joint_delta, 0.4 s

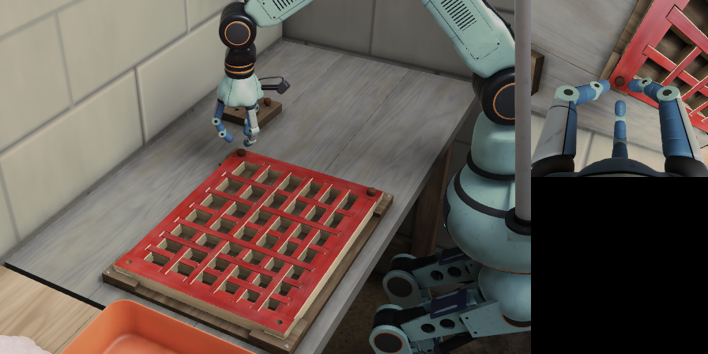R joints -16 22 93 -4 55 -62, 480 141 83, 0 0 -100, 18 98 0, 32, tips 0 -24 146, 21 11 146, -21 13 147. Torso joints 166. Base. Camera 24 1354 889, 26 -78 -58, -95 -31 0

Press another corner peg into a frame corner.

R498502498499501503499t500501500i500500500m500499500 B501505500
